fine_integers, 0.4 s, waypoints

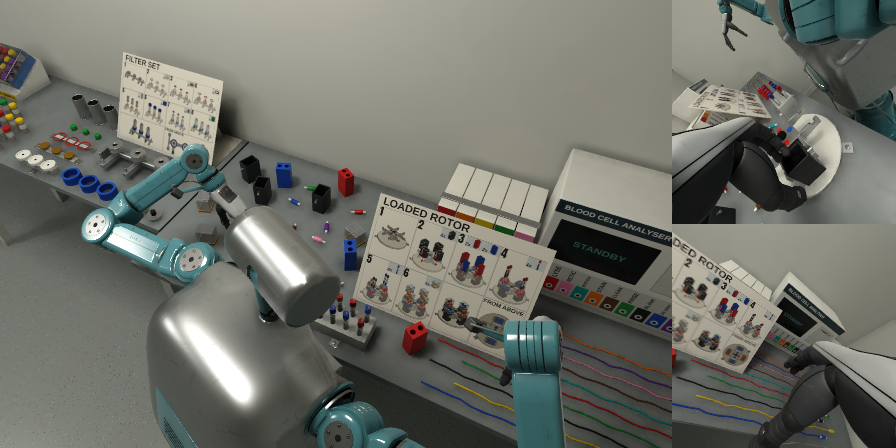R 400 -371 310, 0 0 -100, 100 0 0, 96, tips 15 -12 123, 21 106 124, 4 106 125. L 273 373 124, 0 -1 -100, -31 95 -1, 47, tips 15 -16 124, 21 -78 125, 4 -78 125. Base. Camera -113 -444 1092, 45 50 -74, 74 -67 0
40006,-37120,30963,-22196,-22195,-6,9600,1503,-1200,12308,2121,10562,12425,404,10632,12533,27277,37310,12419,-4857,31020,-143,4743,1482,-1551,12415,2104,-7756,12525,434,-7833,12500,0,0,0

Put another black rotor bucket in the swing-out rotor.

39926,-36976,30982,-22212,-22210,14,9600,1500,-1198,12309,2123,10560,12426,403,10630,12534,27211,37420,12344,-4914,30990,-46,4797,1497,-1561,12417,2098,-7706,12522,412,-7881,12487,-4951,9791,-987
